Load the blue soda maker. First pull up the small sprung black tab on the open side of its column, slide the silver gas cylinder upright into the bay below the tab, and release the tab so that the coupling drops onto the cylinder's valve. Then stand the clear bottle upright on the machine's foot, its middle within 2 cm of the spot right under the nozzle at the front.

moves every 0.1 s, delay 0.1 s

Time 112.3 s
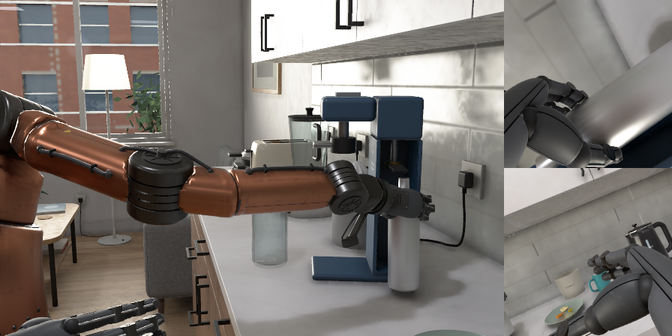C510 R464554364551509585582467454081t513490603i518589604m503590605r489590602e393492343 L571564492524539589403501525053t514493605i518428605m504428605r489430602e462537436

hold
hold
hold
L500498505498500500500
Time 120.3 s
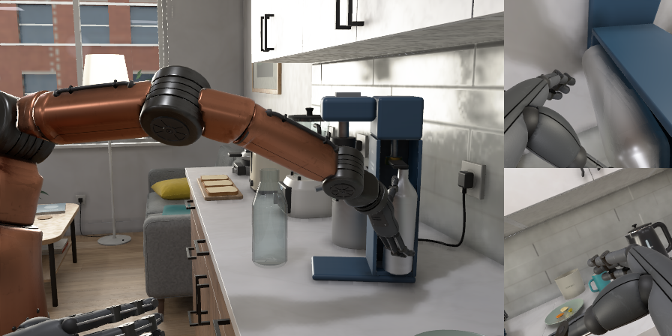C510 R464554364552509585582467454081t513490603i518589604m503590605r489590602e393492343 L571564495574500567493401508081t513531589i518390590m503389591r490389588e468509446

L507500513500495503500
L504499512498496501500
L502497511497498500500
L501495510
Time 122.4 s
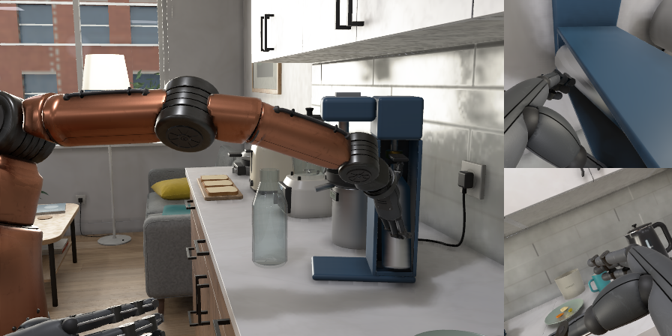C510 R464554364552509585582467454081t513490603i518589604m503590605r489590602e393492343 L573558505568497573496400499081t512531589i518390589m503389591r490389588e471513455

L500499507508500499500t500502498
L500499509509500498500t500502499i501502502
L500499510510500498500t501502499i502503504
L500498510510500498500i503505505
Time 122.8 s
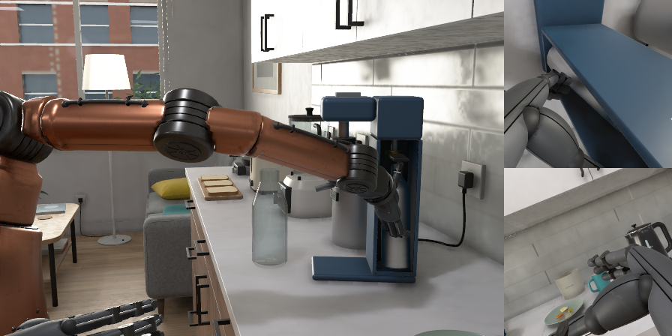C510 R464554364552509585582467454081t513490603i518589604m503590605r489590602e393492343 L573558506568486572495401486081t512531588i515386585m503389591r490389588e471519453

L500498511510500499500i504507507
L500498512510500499500i505509508
L500497511508500499500t499501498i505509507
Li505510507
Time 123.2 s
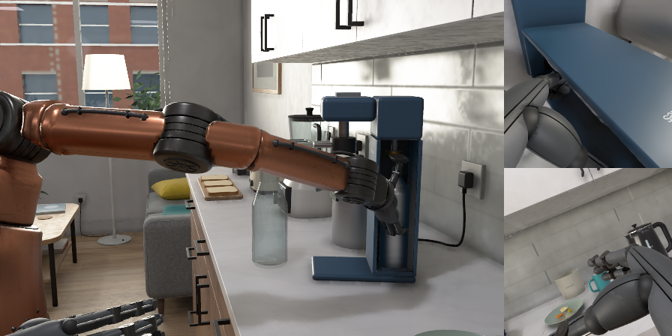C510 R464554364551509585582467454081t513490603i518589604m503590605r489590602e393492343 L573557508569478569494403476081t513531589i515386586m503389591r490389588e471522453

Lt499502498i506511508
Li507512509
Li507513509
L500498506499499500500t501501499
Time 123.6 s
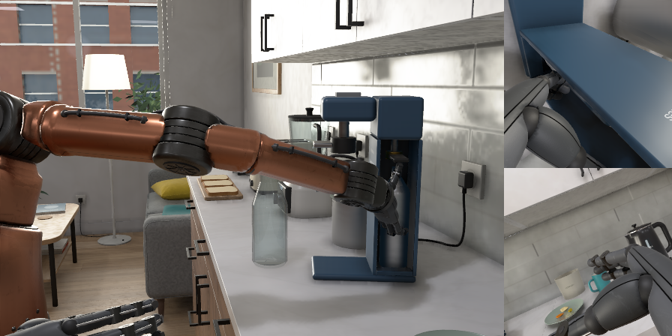C510 R464554364551509585582467454081t513490603i518589604m503590605r489590602e393492343 L573558508569477569494403475081t512531589i515386586m503389591r490389588e471523453

L499500500492498501500i508514510
L498502497489498501500i507513508
L498506495491500502500
L498511494493501502500i500499499
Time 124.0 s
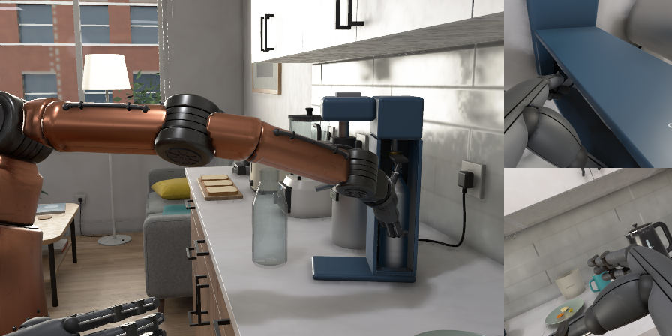C510 R464554365551509585582467454081t513490603i518589604m503590605r489590602e393492343 L573559508567488573496401487081t513531589i522400596m503389591r490389588e471519454

R500500500 L499513494495502502500i496491495
R500500500 L499509496497502501500i495490494
L499504499
hold
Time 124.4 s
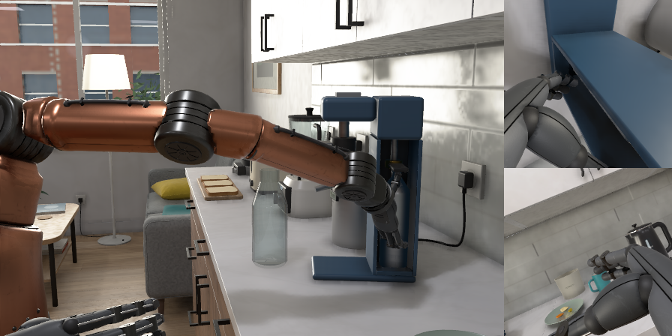C510 R464554364552509585582467454081t513490603i518589604m503590605r489590602e393492343 L572564505569494572498400493081t513531589i519392591m503389591r490389588e471518454

Lt499500499
Lt499500500
L498501496499501500500
L494504488496504500500
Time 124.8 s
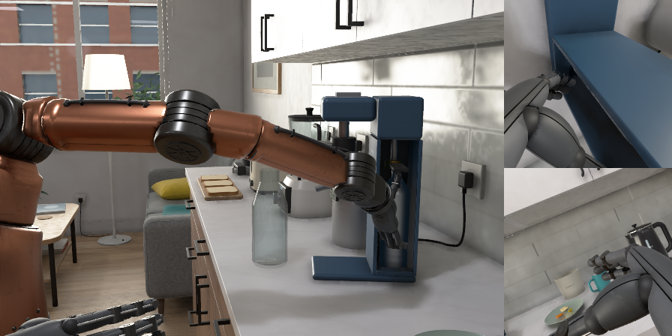C510 R464554364552509585582467454081t513490603i518589604m503590605r489590602e393492343 L572564505570494571498400494081t512531589i518390590m503389591r490389588e471517453

L489504479493506500500
L484503473493506500500
L476501471495504500500
L466501471497502500500
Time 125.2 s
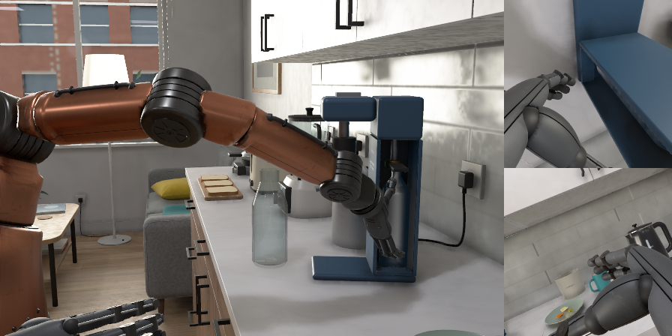C510 R464554364551509585582467454081t513490603i518589604m503590605r489590602e393492343 L567566495575500566497400502081t512531589i518390590m503389591r490389588e468509446

L462499482495499497500
L464498500488496492500
L467499515483494489500
L467500519481493488500
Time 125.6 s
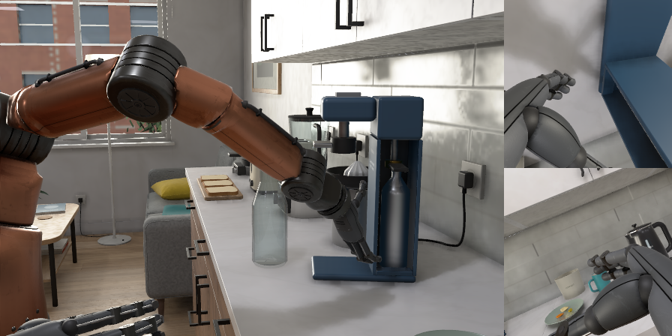C510 R464554364551509585582467454081t513490603i518589604m503590605r489590602e393492343 L552566490574502568489402515081t512531589i518390590m503389591r490389588e460499434

L467500518481493488500e495467516
L467499517482494488500e497466524
L467499518482494488500e497468528
L467499518481493488500e498471533
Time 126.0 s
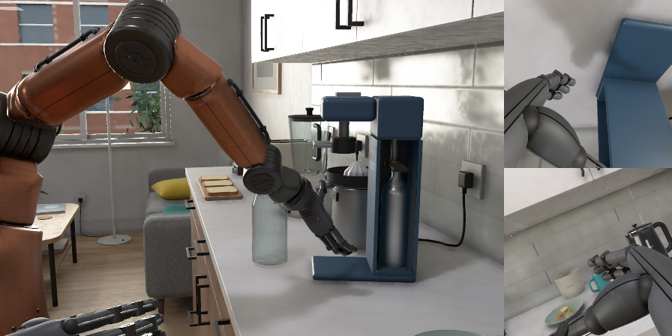C510 R464554364551509585582467454081t513490603i518589604m503590605r489590602e393492343 L537566498568509573469413539081t512531589i518390590m503389591r490389588e458485440

L467499518481493488500e498474537
L467498518482494487500e498478539
L467499517482494487500
L467499517481494488500
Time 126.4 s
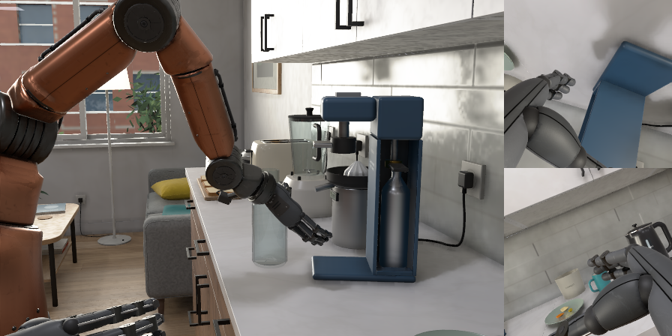C510 R464554364551509585582467454081t513490603i518589604m503590605r489590602e393492343 L523566506563517576450435557081t512531589i518390590m503389591r490389588e457474455

L467499518481494488500
L467498518481494487500
L467498518482494487500
L468499518482494488500
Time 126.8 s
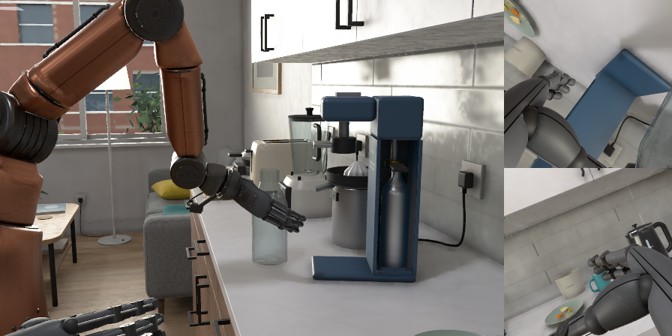C510 R464554364551509585582467454081t513490603i518589604m503590605r489590602e393492343 L508565514560527575434464566081t512531589i518390590m503389591r490389588e456469471

L468499518482493488500
L470499517482494488500
L479504518486495490500
L493512518492497495500
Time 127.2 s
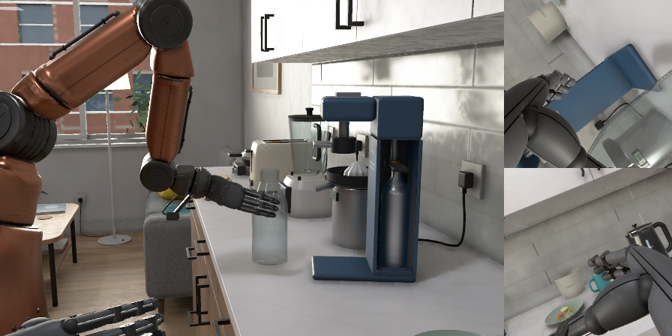C510 R464554364551509585582467454081t513490603i518589604m503590605r489590602e393492343 L495565521559536572424494565081t512531589i518390590m503389591r490389588e457472485

L503513514497499498500
L503507507
hold
hold
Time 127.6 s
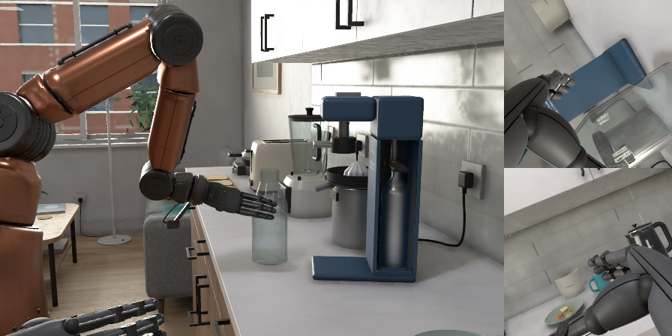C510 R464554364551509585582467454081t513490603i518589604m503590605r489590602e393492343 L495570526559537572423500564081t512531589i518390590m503389591r490389588e460478489

hold
L511506506t500496504i500505504m500505504r500505504
L521513512
L521514515m500505504r500505504
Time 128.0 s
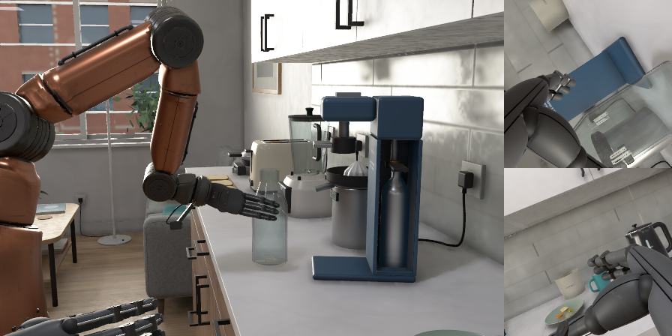C510 R464554364552509585582467454081t513490603i518589604m503590605r489590602e393492343 L498571528559537572423500564081t512530591i518393592m503392593r490391590e461479489

L517511515t500497502i500504503m500505504r500505504
R499499500 L514509515i500504503m500505504r500505504
L512507514i500504503
L507504509i500501500m500501500
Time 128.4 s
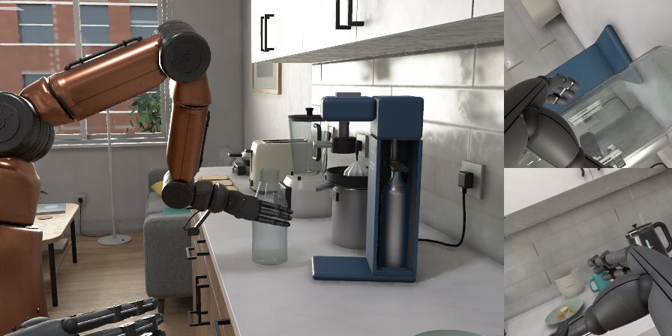C510 R464554364552509585582467454081t513490603i518589604m503590605r489590602e393492343 L505576534559537572423500564081t512526594i517398596m503398598r490397595e464485491

Lt500488506i500507503m500504501
Lt500497503i500501501m500500501
Lt500498502m500500501
Lt500501499m500501500r500504503
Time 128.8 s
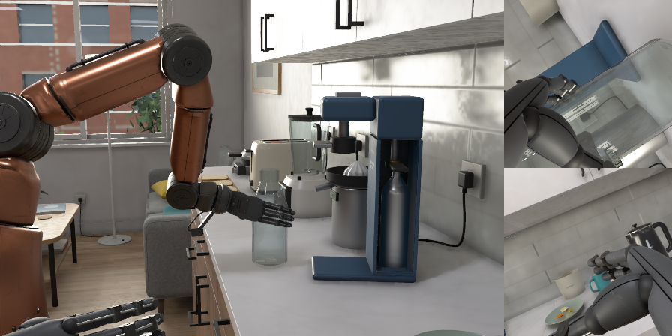C510 R464554364552509585582467454081t513490603i518589604m503590605r489590602e393492343 L507577536559537572423500564081t512520598i517401598m503400599r490399595e464487492

Lt500504498m500502501
Lt500498502i500504503m500505503r500506503
Lt500496503r500506503
Lt500496502i500505503m500504503r500506503
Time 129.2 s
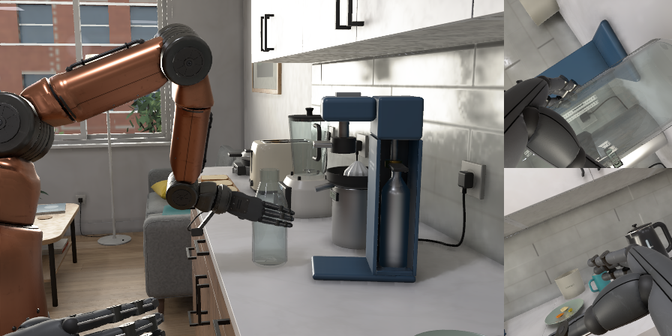C510 R464554364552509585582467454081t513490603i518589604m503590605r489590602e393492343 L507577536559537572423500564081t512521598i517402599m503403601r490404599e464487492

Lt500496502i500506503m500504503
Lt500497501i500505503m500505503r500504502
Lm500505502r500504501
Lt500496502i500504503m500506502r500504501
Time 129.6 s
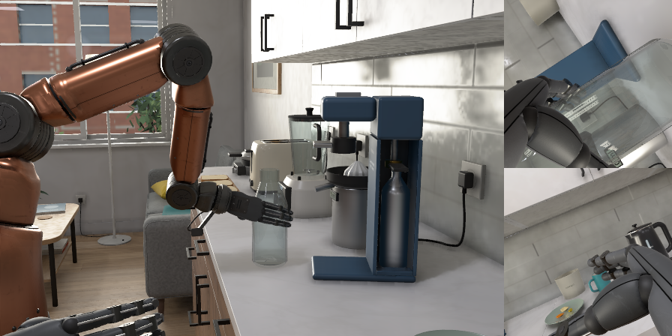C510 R464554364552509585582467454081t513490603i518589604m503590605r489590602e393492343 L507577536559537572423500564081t512516600i517408602m503408604r490409602e464487492

Li500505502m500505501r500506500
Lt500496502i500505502m500504500r500505500
Lt500496502i500499500m500505500r500505500
Lt500496502m500505500r500505500
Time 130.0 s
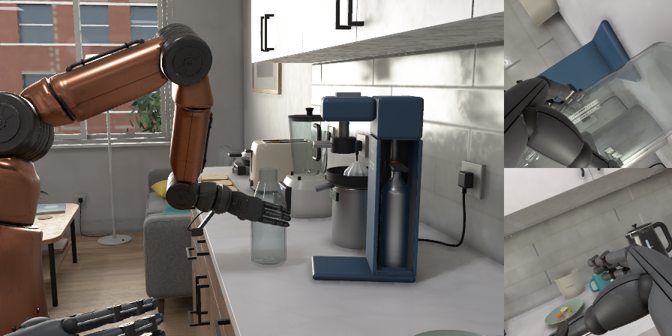C510 R464554364552509585582467454081t513490603i518589604m503590605r489590602e393492343 L507577536559537572423500564081t512512602i517414605m503414605r490416602e464487492

Lt500497501m500505500r500506500
Lt501501500m500505500r500501500
Lt500497501i500502501m500501500r500501500
Lt500488503i500506502m500502500r500502500
Lt500479504i500510503m500503500r500503501
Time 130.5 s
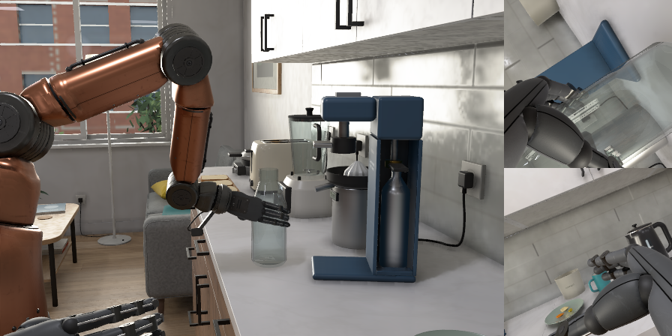C510 R464554364552509585582467454081t513490603i518589604m503590605r489590602e393492343 L507577536559537572423500564081t512512603i517412605m503418605r490418602e464487492

Lt500478504i500511503m500506500r500504501
Lt500478504i500512503m500510500r500505501
Li500513502
hold
Li500511502r500504500
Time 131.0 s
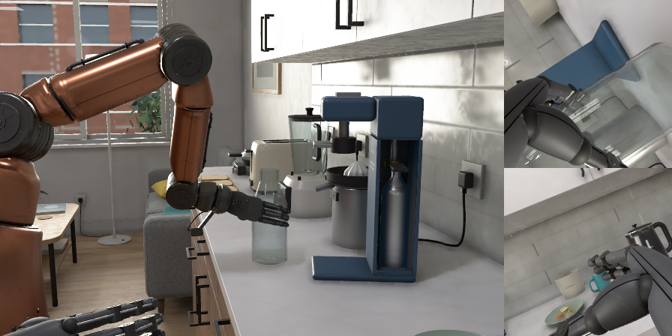C510 R464554364552509585582467454081t513490603i518589604m503590605r489590602e393492343 L507577536559537572423500564079t512509604i518416606m503418605r490418602e464487492

hold
L500493500
L501483500
L510481495500502500500
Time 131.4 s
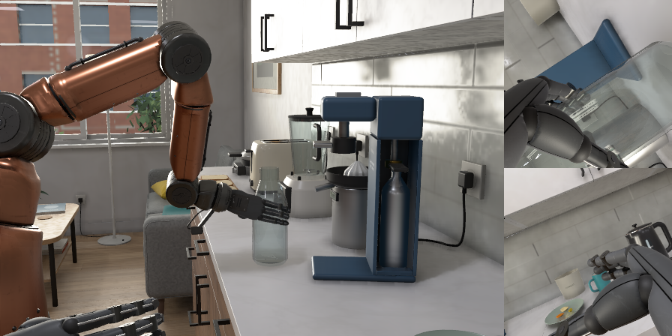C510 R464554364552509585582467454081t513490603i518589604m503590605r489590602e393492343 L507575536559537572423500564079t513508604i518416606m503418605r489418602e464486492

L523487488500505500500t498480503m501511500r501506501
L534494484500506500500
L541497481500507500500
L541499481500507500500
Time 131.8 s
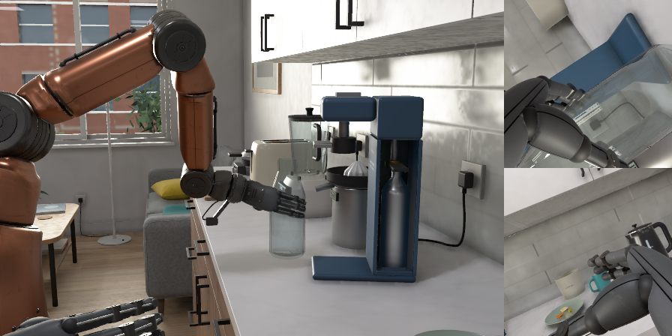C510 R464554364552509585582467454081t513490603i518589604m503590605r489590602e393492343 L518570530564537567427499569076t513507604i518418606m504419606r490419602e462481489

L538500484499506499500
L535500488499505500500
L533500491500504500500
L531501492t497479502i499508501m500510499r500504500
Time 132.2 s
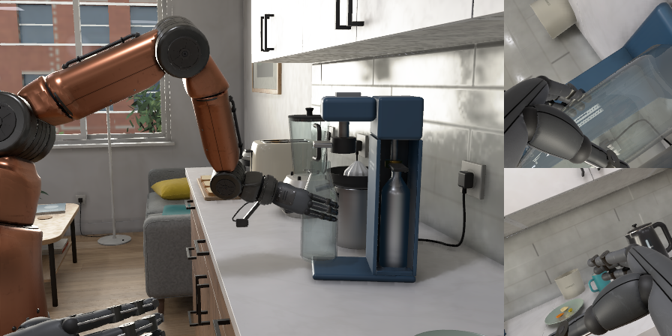C510 R464554364552509585582467454081t513490603i518589604m503590605r489590602e393492343 L535570524569538561434500575076t513507604i518418606m504419606r490419602e464484486

L530501493500502500500
L521502495500502500500
L509504499t497480503r501505501
L501505500
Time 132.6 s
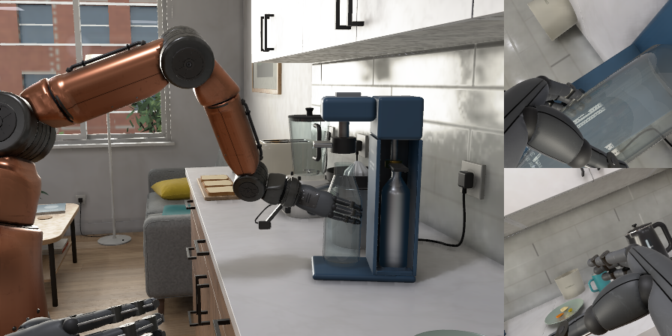C510 R464554364552509585582467454081t513490603i518589604m503590605r489590602e393492343 L546571521571538560436500577075t512506604i517418606m503419605r490419602e466488485

L499505500
L499504500
hold
Lt501479503i500507501r500504500
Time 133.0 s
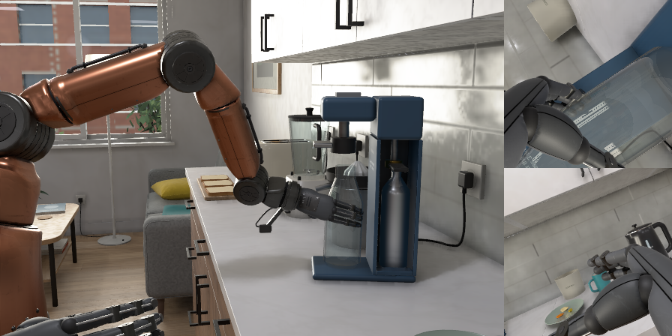C510 R464554364552509585582467454081t513490603i518589604m503590605r489590602e393492343 L546573521571537559436500577076t510508604i517418606m503419605r490418602e467490485

hold
L500500500500500500500t503479503m501510500
Lr500506501
hold
hold
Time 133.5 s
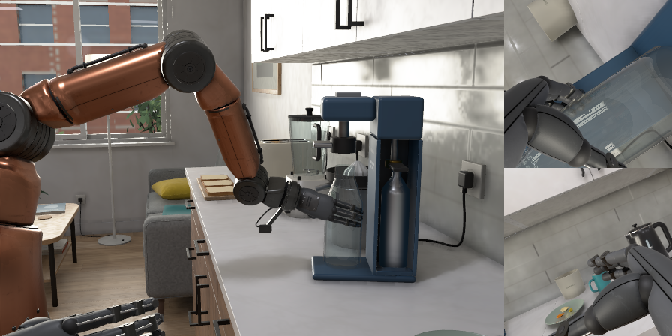C510 R464554364551509585582467454081t513490603i518589604m503590605r489590602e393492343 L546573521571537559436500577076t511507604i517418606m503419605r490419602e467490484

hold
L500500500
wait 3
Lt501488502i499504501m500506500r500503500
Lt500498500i500501500m500501500r500501500
Lt500502500i500498500m500498500r500498500
Lt500503499i500496499m500496500r500496500
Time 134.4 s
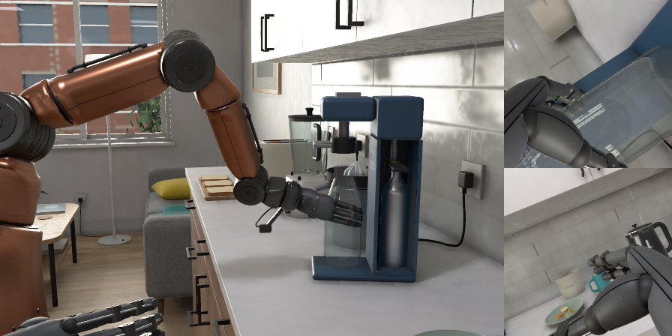C510 R464554364552509585582467454081t513490603i518589604m503590605r489590602e393492343 L546573521571537559436500577077t512508604i517418606m503419605r490419602e467490484

Lt500505498i500493498m500489499r500489499
Lt500515492i500485492m500481492r500483494
Lt501515492i500485492m500483492r500487494
Lt500510494i500488493r500492495
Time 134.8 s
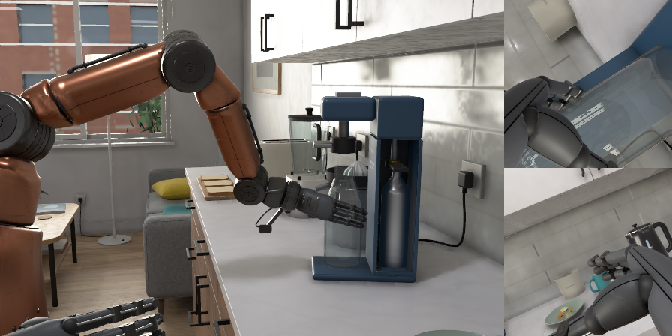C510 R464554364552509585582467454081t513490603i518589604m503590605r489590602e393492343 L546573521571537559436500577081t512518600i517407602m503404602r489405599e467490484

Lr500494496
Lt500500499
Li500499499
hold
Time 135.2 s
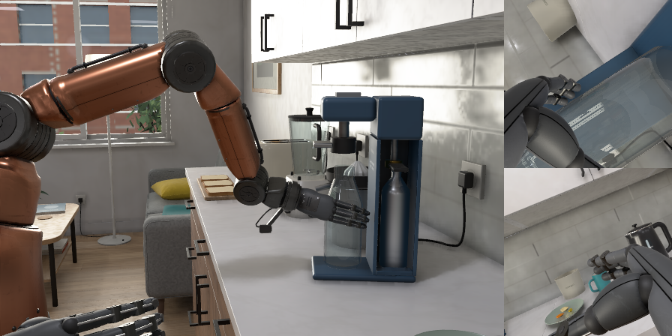C510 R464554364552509585582467454081t513490603i518589604m503590605r489590602e393492343 L546573521571537559436500577081t512524595i517398597m503397597r489397594e467490484

hold
L491500494t500502499i500496497m500496497r500496497
L482500487t501507494i500492493m500492493r500492493
L478498483i500493494r500493494
L477496482
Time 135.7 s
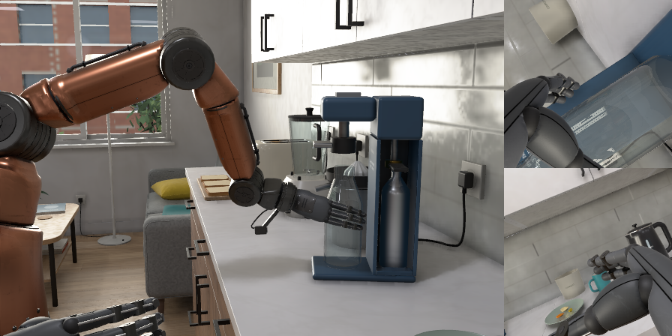C510 R464554364552509585582467454081t513490603i518589604m503590605r489590602e393492343 L542573518571537559436500577081t512527594i517394593m503393595r489393591e467488483

L472492478
L467487473
L464485470
L466486472
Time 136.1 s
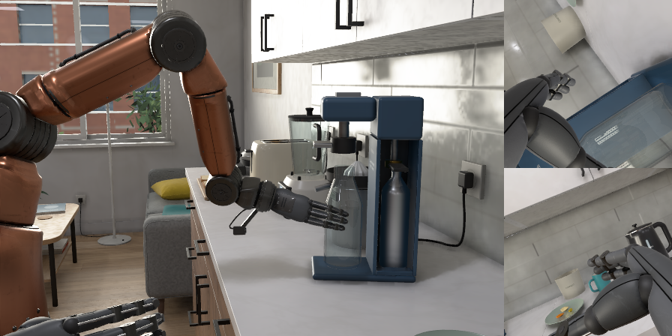C510 R464554364551509585582467454081t513490603i518589604m503590605r489590602e393492343 L530570509571537559436500577081t513531589i517390590m503389591r489389588e463480479

L478491483
L492497494
hold
hold
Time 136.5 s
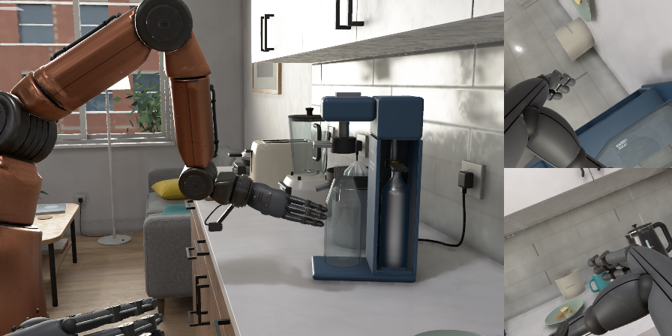C510 R464554364552509585582467454081t513490603i518589604m503590605r489590602e393492343 L521566501571537559436500577081t513531589i517390590m503389591r489389588e459474476

hold
hold
hold
hold
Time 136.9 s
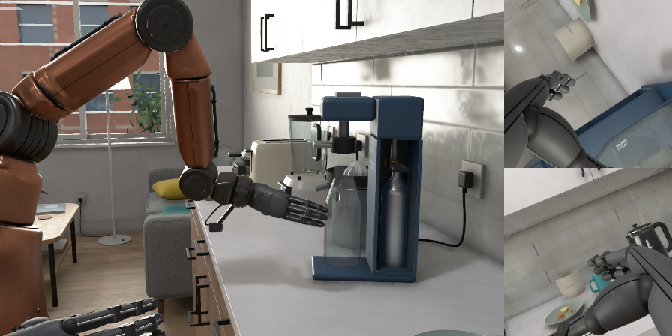C510 R464554364552509585582467454081t513490603i518589604m503590605r489590602e393492343 L521566501571537559436500577081t513531589i517390590m503389591r489389588e459474476

hold
hold
hold
hold
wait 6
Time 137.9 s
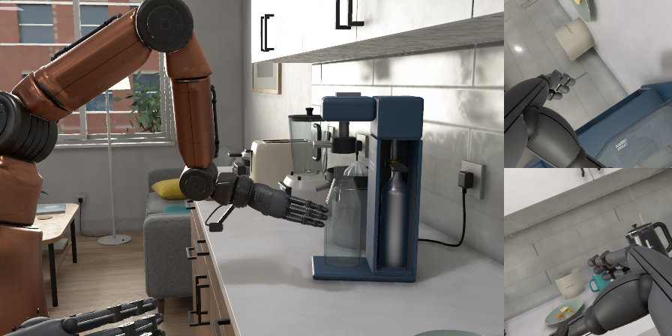C510 R464554364552509585582467454081t513490603i518589604m503590605r489590602e393492343 L521566501571537559436500577081t513531589i517390590m503389591r489389588e459474476

done
